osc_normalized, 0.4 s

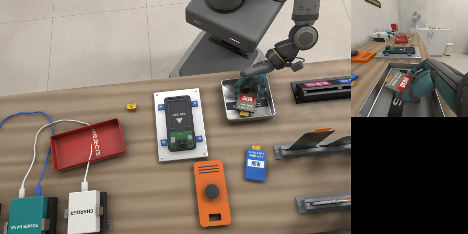R 393 259 824, 66 25 -71, 35 -94 0, 33, tips 14 8 105, 13 69 105, 5 38 53. Camera 781 299 1588, -27 -23 -94, -54 84 -5

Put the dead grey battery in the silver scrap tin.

[0.001, 0.000, -0.009, 0.000, 0.000, 0.000, 0.56, -0.008, 0.001, 0.000, 0.000, 0.000, 0.000, 0.000, 0.000, 0.000]
